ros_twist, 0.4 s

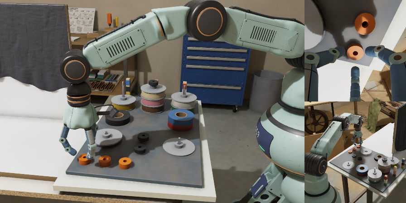R 647 200 107, -1 0 -100, 30 95 0, 43, tips 0 -30 146, 25 15 146, -26 15 147. Base. Camera 411 840 554, 6 -91 -41, -100 -7 2

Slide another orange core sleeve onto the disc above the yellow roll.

twist: {linear: {x: 0.001, y: 0.001, z: -0.053}, angular: {x: 0.00, y: 0.00, z: 0.00}}
gripper: {position: 0.030}
thumb: {thumb_x: 0.000, thumb_y: 0.017, thumb_z: 0.000}
index: {index_x: -0.015, index_y: -0.007, index_z: 0.000}
middle: {middle_x: 0.020, middle_y: -0.012, middle_z: 0.000}
cmd_vel: {linear: {x: 0.000, y: 0.000}, angular: {z: 0.000}}
